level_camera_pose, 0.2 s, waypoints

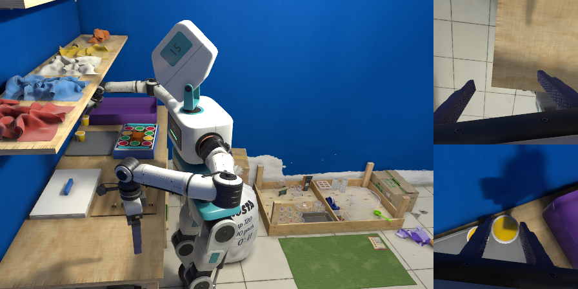R -763 817 1823, -55 80 23, 39 0 92, 55. L -238 794 822, 0 100 0, -37 0 93, 128. Base. Camera 956, 2 47 88, 100 -5 0
R309704706445580523539500592055 L441698455500600500463500593128 B500500500

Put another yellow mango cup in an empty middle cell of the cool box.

R319702703442580514524500597053
